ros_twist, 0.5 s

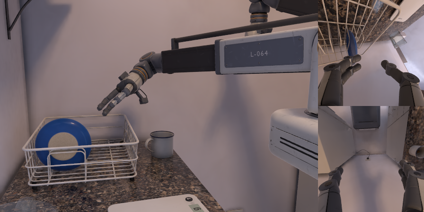R 574 63 329, 0 0 -100, 0 100 0, 126, tips 0 -75 146, 12 74 147, -12 74 147. L 468 604 213, -59 64 -49, -81 -42 41, 46, tips 0 32 146, 12 -31 147, -12 -31 147. Camera -417 646 372, 96 -21 -18, -22 -98 0

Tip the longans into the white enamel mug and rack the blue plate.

right_twist: {linear: {x: 0.000, y: 0.000, z: 0.000}, angular: {x: 0.00, y: 0.00, z: 0.00}}
right_gripper: {position: 0.126}
right_thumb: {thumb_x: 0.000, thumb_y: 0.000, thumb_z: 0.000}
right_index: {index_x: 0.000, index_y: 0.000, index_z: 0.000}
right_middle: {middle_x: 0.000, middle_y: 0.000, middle_z: 0.000}
left_twist: {linear: {x: 0.002, y: -0.003, z: 0.002}, angular: {x: 0.00, y: 0.00, z: 0.00}}
left_gripper: {position: 0.046}
left_thumb: {thumb_x: 0.000, thumb_y: 0.000, thumb_z: 0.000}
left_index: {index_x: 0.000, index_y: 0.000, index_z: 0.000}
left_middle: {middle_x: 0.000, middle_y: 0.000, middle_z: 0.000}
